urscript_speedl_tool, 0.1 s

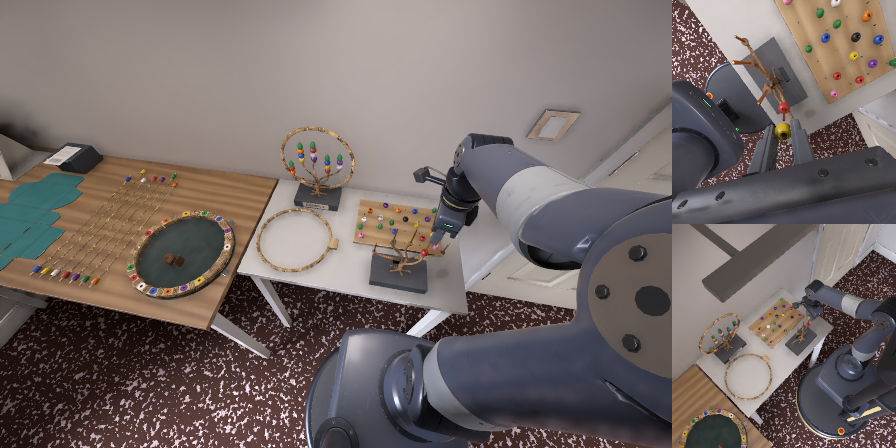R 237 473 315, 0 100 -1, 44 1 90, 19. Base. Camera 714, 0 81 59, 100 0 0

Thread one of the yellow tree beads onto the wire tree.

speedl(in_tool([0.004, -0.001, 0.081, 0.00, 0.00, 0.00]), a=5)
rq_move(235)
set_base([0.000, 0.000, 0.00])
